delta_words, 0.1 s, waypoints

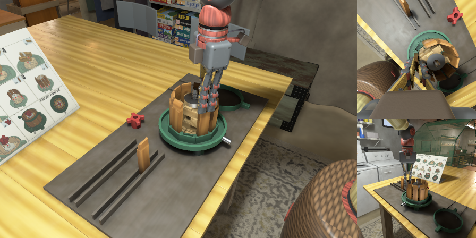R 77 385 541, -1 100 0, -37 0 93, 9. Camera 558, 1 63 78, 100 -2 0

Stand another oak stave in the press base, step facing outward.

R left 1 down 2 tipnear 1 close 9
